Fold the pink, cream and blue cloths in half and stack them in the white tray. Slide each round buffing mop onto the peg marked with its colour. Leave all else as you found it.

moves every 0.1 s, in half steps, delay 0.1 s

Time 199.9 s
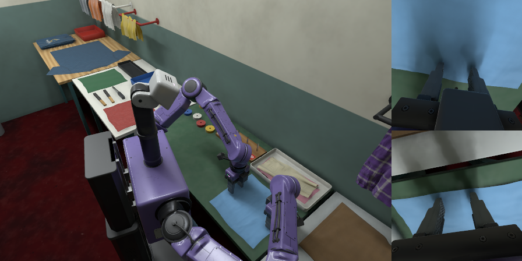C539 R567720378500600500419500441046e536668300 L536720419500600500419500441046e494633485

R498508500
R500504500500500500497
R500504500500500500490
R500504500500500500504
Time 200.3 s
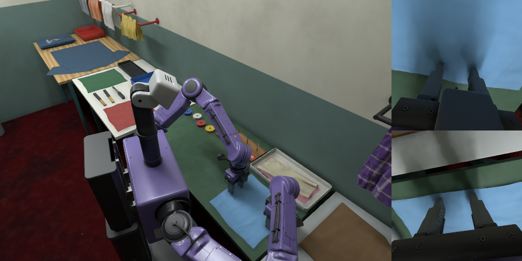C539 R566721378500600500419500441037e536668300 L536720419500600500419500441046e494634485

R500504500500500500509
hold
R500504500500500500497
hold
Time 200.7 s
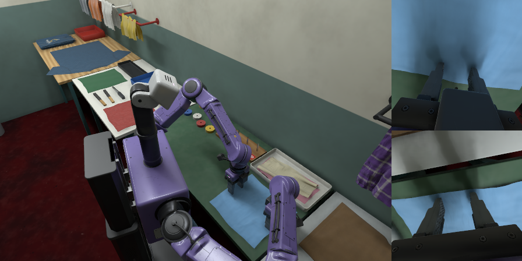C539 R566721378500600500419500441047e536668300 L536721419500600500419500441046e494634485

hold
R500504500500500500495 L500504500500500500494
hold
hold
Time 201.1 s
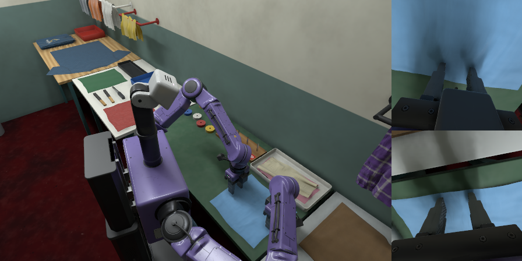C539 R566721378500600500419500441041e536668300 L536721419500600500419500441041e494634485

hold
R502504502500500502495 L500504502500500500494
hold
hold
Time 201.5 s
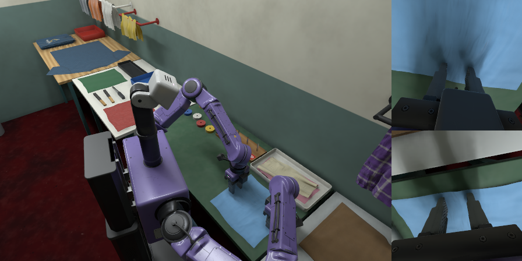C539 R566721378500600500420500441036e536668300 L536721419500600500419500441035e494634485

hold
R500504500500500500495 L502504502500500500495
hold
R500504500500500500494 L502504500500500500494
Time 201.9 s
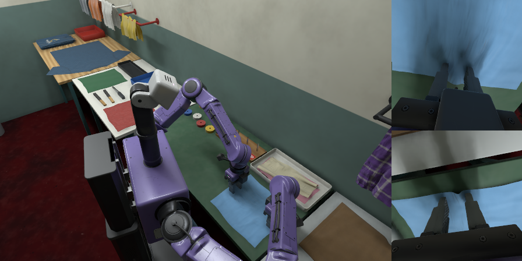C539 R566721378500600500420500441031e536668300 L536721419500600500419500441031e494634485

hold
R502504500500500500492 L500504500500500500493
hold
R502504500500500500494 L500504502500500500493
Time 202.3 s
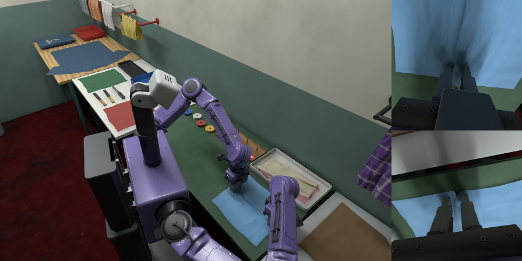C539 R566721378500600500420500441019e536668300 L536721419500600500419500441019e494634485

hold
R502504500500500500494 L502504502500500500495
hold
R502504500500500500495
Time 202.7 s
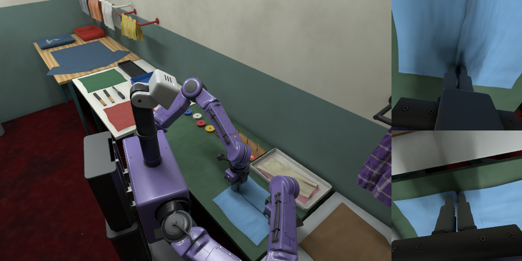C539 R566721378500600500420500441010e536668300 L536720419500600500419500441009e494634485

R502504500500500500495
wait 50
R500502500 L502502502
R500498500 L502498502
hold
R502498500
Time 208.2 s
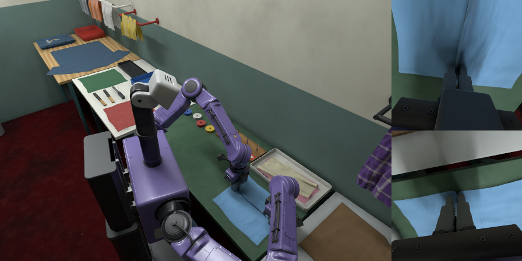C539 R566720378500600500420500441008e536668300 L536720419500600500419500441008e494634485

R502498500 L500496500500500500495
R500496500 L500494500
R500490498 L500486500
R500482500 L500482500
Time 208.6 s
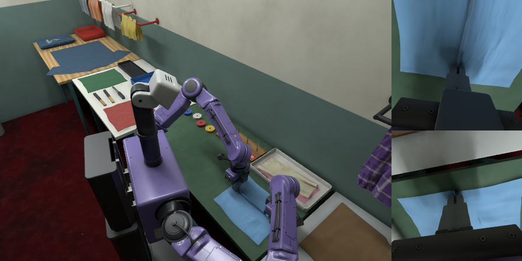C539 R566720378500600500420500441003e536668300 L536720419500600500419500441002e494633485

R500472500 L500472502
R500464500e500492502 L500466500
R500456500e500492502 L500456500
R500450500 L500450500
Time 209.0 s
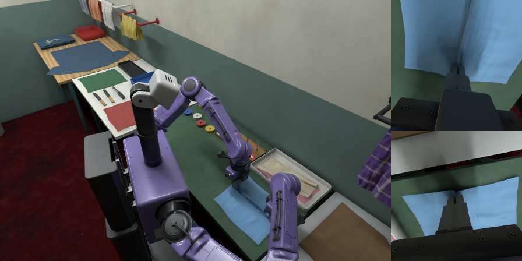C539 R566716378500600500420500441003e535667300 L536716420500600500419500441002e493632485

R500446500 L500444502
R502442502 L500442502e484484504
R502442502 L500442502e486484504
R502442502 L502442502e486486502
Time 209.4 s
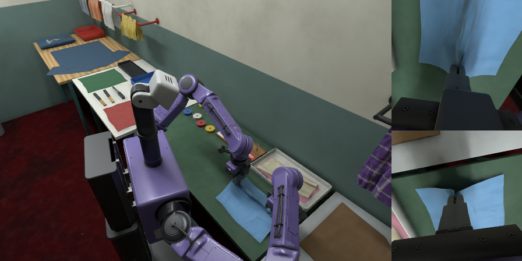C539 R567709378500600500420500441003e535665300 L536709420500600500419500441002e490629486

R502442502 L502442502e486484500
R502442502 L502442502e484484498
R502440502 L502440504e484484498
R504440504 L502442504e486486498
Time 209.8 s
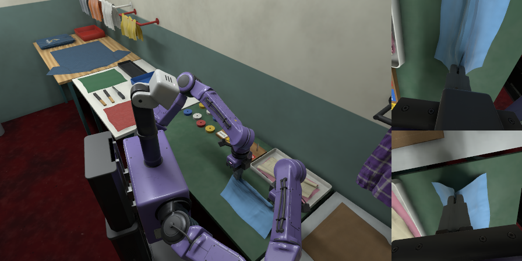C539 R567701378500600500420500441003e536661302 L536701420500600500419500441002e488627486

R504442504 L505442506
R506442503 L504442504
R506442503 L507442505
R509442505 L509442507
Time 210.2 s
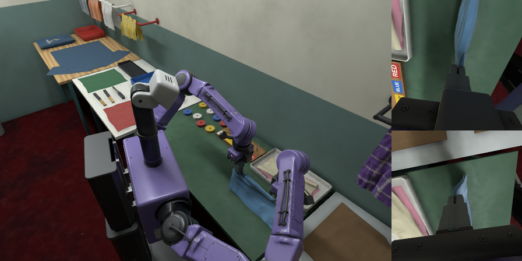C539 R568691379500600500420500441003e536657304 L537691420500600500419500441002e485625486

R515444512 L515444512
R527448521 L525448521
R538456530502502498500e519478540 L538456530502500500500
R546464535504502496500 L546464535504500498500
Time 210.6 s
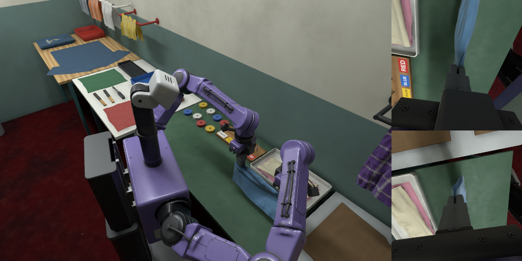C539 R569682380500600500420500441003e536652307 L539682422500600500419500441002e483623485

R551474539505500493500 L551474540505500493500
R553480540507500491500 L553480540507500491500e510506501
R555484542507500489500 L553484542509500489500e510508503
R555488544509500489500 L555488544509500489500
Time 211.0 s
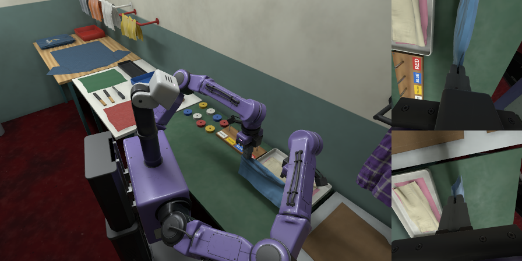C539 R577677385502600502419503441003e540649313 L546677427502600502419503441002e484623484

R557490544509500487500 L555492544509500489500
R557494542509500487500 L557492544509500487500
R557494542509500487500e523510540 L557494544509500487500
R555496542509500487500e522514538 L555496544509500487500
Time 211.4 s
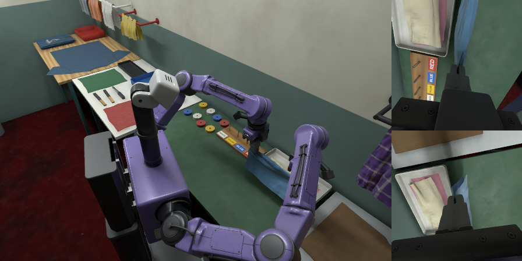C539 R585675392508599506420510441003e543649319 L555676434508600506420510441002e486625484

R555498544509500487500 L555498544509500489500
R557500544509500487500 L555500544509500489500
R557500544509500489500 L557500544509500489500
R557502542509500489500 L557502544509500487500e516518500
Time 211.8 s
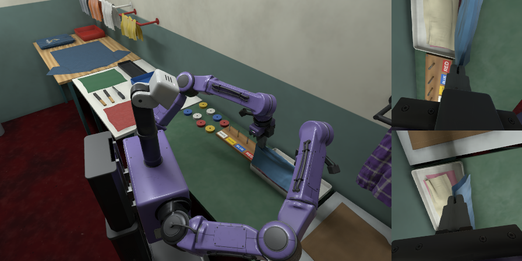C539 R594675399514598511421518442003e546651325 L563675441514599510421517442002e488626484

R557504542509500489500 L555502544509500487500e518520502
R557506542509500487500 L555506544509500489500
R557506544509500487500 L555506544509500489500
R555506542509500487500 L555508542509500489500
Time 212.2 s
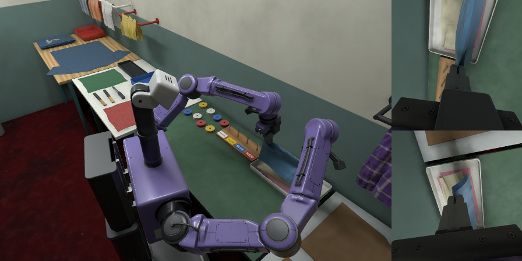C539 R602676405519597515422524443003e549653332 L572675447520597514422525443002e490629484

R555508540509500487500 L555508542509500487500
R553510540507500487500e513518541 L553510540509500489500
R550512537507500489500 L548512537509500489500
R546512535507502489500 L546512535509500489500
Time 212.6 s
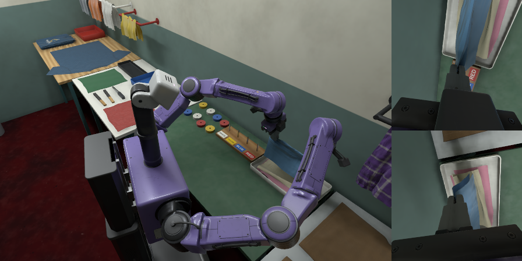C539 R611677412525595519424531444003e550654338 L580677454525595518423531444002e493632484

R542514531507502491500 L542514531507500491500
R538514530507500491500 L540514530507500491500
R535516526507500491500 L535516528505500491500e515520504
R533518524505500491500 L531518525
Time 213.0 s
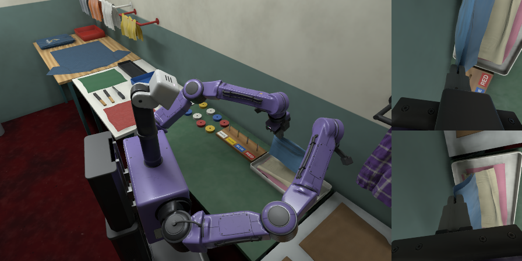C539 R618679417529593522425537445003e552657343 L587679459530593522425537445002e495634483

R529518521 L529520521504500496500
R524520519 L524518519
R522518514 L520520516
R517518512 L515518512
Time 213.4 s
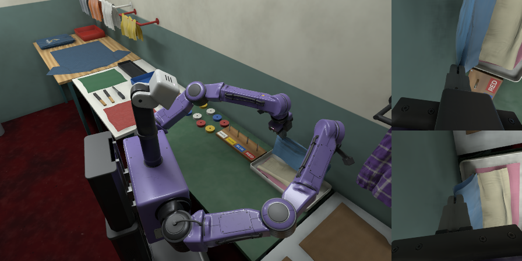C539 R622682420532592524426540446003e552658347 L592682462532592524426540446002e497637483

R513518509 L513518509
R511516507 L511516507
R507516505 L507514505
R504512504 L505512506
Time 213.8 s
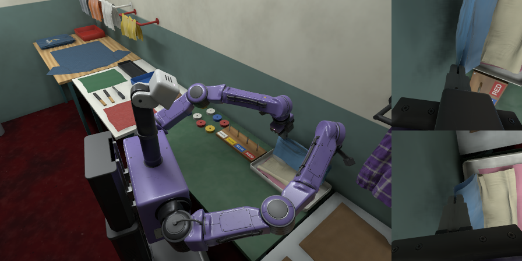C539 R625685422533591524426541446003e553659349 L594684464532591524426540446002e499639483

R502508502 L502508504
R502506502 L500506502
L500504502
hold
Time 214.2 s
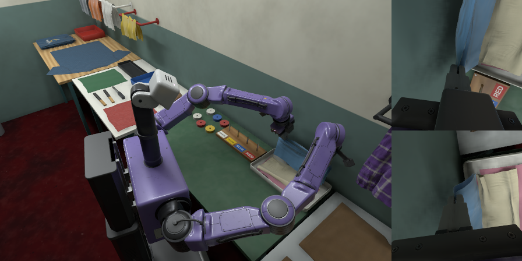C539 R625686422533591524426541446003e553660350 L595686464533591524426541446002e499640483

R500500500
L500500500
hold
hold
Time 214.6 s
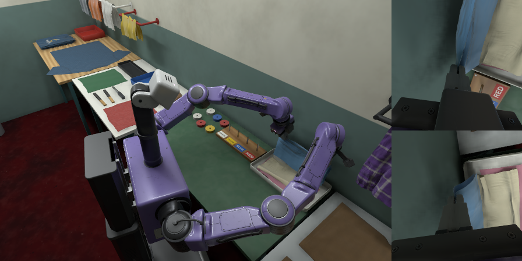C539 R625687423533591524426541446003e553660350 L595686464533591524426541446002e499640483

hold
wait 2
R502500502502500498500 L500500502502500498500
R504500504503500494500 L504500504503500494500
R509500507509500489500e504516481 L509500507509500487500
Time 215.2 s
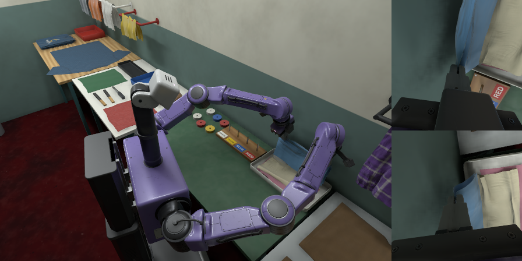C539 R626686423533591524426541446003e553660350 L595686464533591524426541446002e499640483

R511502509512500485500 L511502509512500483500
R513508511514500480500 L513506511514500480500
R513514509514500480500 L513512509514500480500
R509518507510500485500 L509518507510500485500
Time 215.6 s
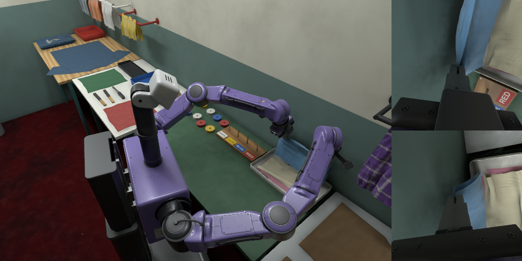C539 R627687424540587529430550449003e553662347 L597687466540587530430550449002e498639484

R504522504507500489500 L504522504
R500520500 L500520500504500496500e501506508
R498514498502500498500 L496516498
R494510497 L494510497
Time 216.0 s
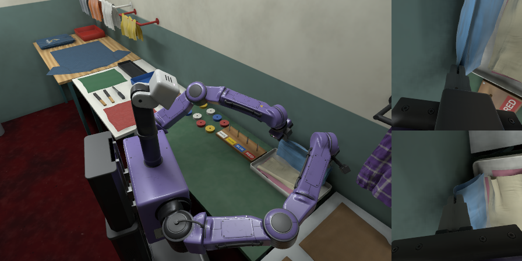C539 R628690425545583532433556451003e554665342 L598690466545583533433556451002e497638485

R491506495 L491506495
R487504489 L487504491
R480504486 L480504486
R473506479 L472506481
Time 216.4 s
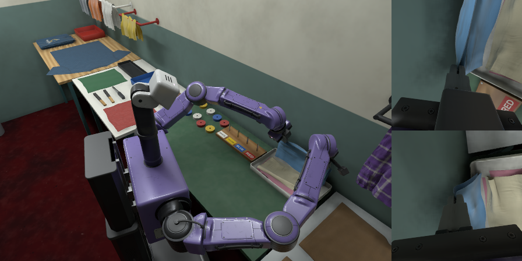C539 R627691424545583533433556451003e553665340 L596691465545583533433556451002e497638485

R465508476 L465508476
R460512470 L461512472
R458516471502500498500e490514445 L458516471502500500500
R458520469 L458518471504500498500
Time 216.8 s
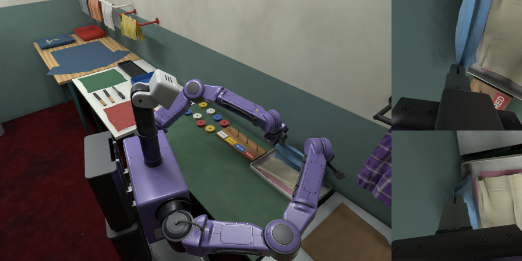C539 R622693420545583533433556451003e553665334 L591693462545583533433556451002e495635486

R458522471504500496500 L458522471504500496500
R460524470504500496500 L460524470503500494500
R461526472505500493500 L461528472505500493500e490484497
R463530474505500493500 L463530474505500493500
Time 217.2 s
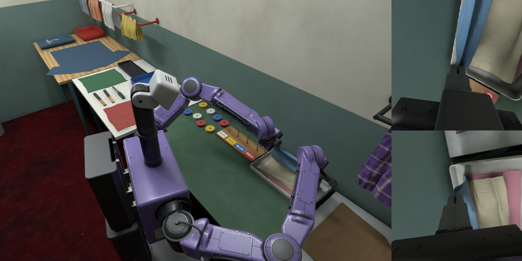C539 R616696415547581534434558452003e551668325 L585696457547581534435559452002e493632485

R465534474507500491500 L465534474507500493500
R467536476507500491500 L465536476507500491500
R467538476507498489500 L467536476507500489500
R469538477507498489500e476528452 L467538478509500489500
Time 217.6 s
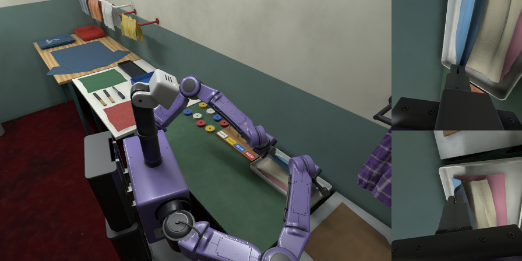C539 R610701411551578537437563455003e547670317 L580701453551578537437563454002e492630484

R469540479509500489500 L469540479509500489500
R472542481509500489500 L472542481509500489500
R474540483509500489500 L474542483509500489500
R478536484507500489500 L478538484507500491500
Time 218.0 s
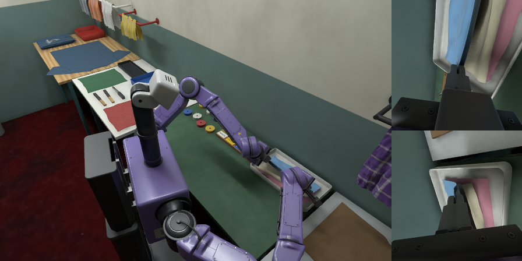C539 R606707408555573541441569457003e544674310 L575707450555573541441569457002e491628480

R480532486507500491500 L480532486507500491500e507500475
R485526488505500493500 L483526488505500493500
R487522489504500496500 L485520490503500494500
R489516493504500496500 L489514493504500496500
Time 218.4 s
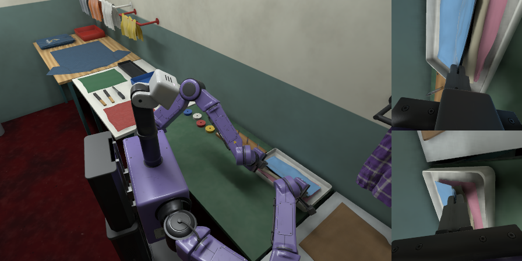C539 R603711406558569543444573459003e540677305 L573712448558569543444572459002e492628476

R491510495 L493508495
R496506496 L496506496502500498500
hold
hold
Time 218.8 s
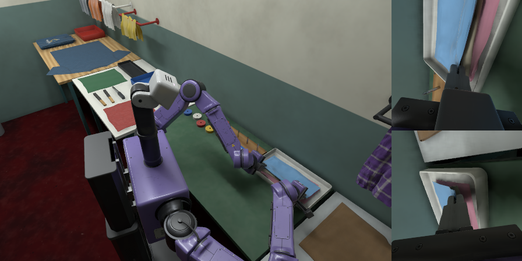C539 R602714405560567544446574461003e539678303 L571714447560567544446574460002e492628474

hold
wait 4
R498498500500500500511 L498498500500500500512
R498496498500500500513 L498496498500500500514
R494494497 L494492497
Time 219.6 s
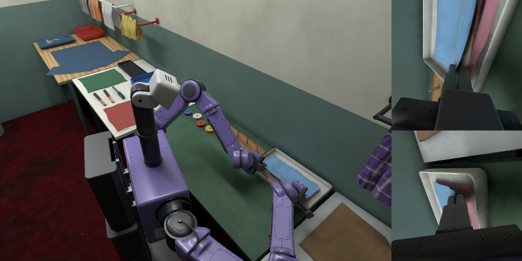C539 R602714405560567544446574461014e539678303 L571714447560567544446574460016e492628473

R491490493 L491490495
R487486491 L487486491
R485484490 L485484490
R487484489 L485484490
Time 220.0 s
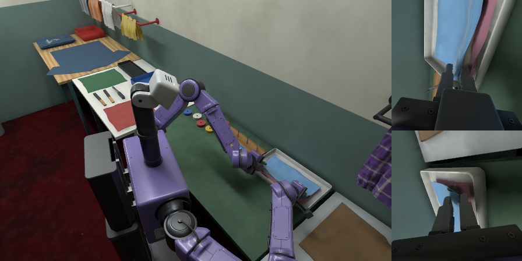C539 R600712404560567544446574461016e538677302 L570712446560567544446574461016e492627473

R487486491 L487486491
R487484491 L483482494
R485482488 L477478497
R478476482 L466470504e472478517
